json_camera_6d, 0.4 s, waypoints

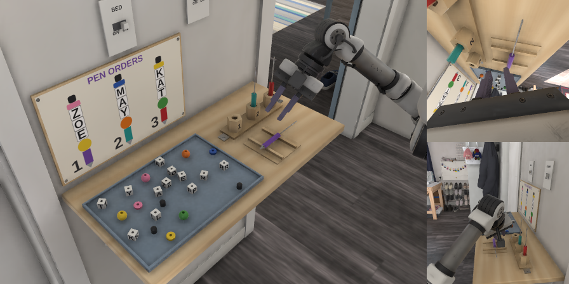R 155 -76 999, -55 79 28, 79 60 -15, 26. Camera 670, -1 -76 -65
{"arm": {"position": [0.155, -0.076, 0.999], "rotation": [0.286, -0.141, 0.948, 0.788, 0.597, -0.149], "gripper": 0.026}}

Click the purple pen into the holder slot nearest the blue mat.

{"arm": {"position": [0.150, -0.054, 0.979], "rotation": [0.505, 0.209, 0.837, 0.705, 0.459, -0.540], "gripper": 0.026}}
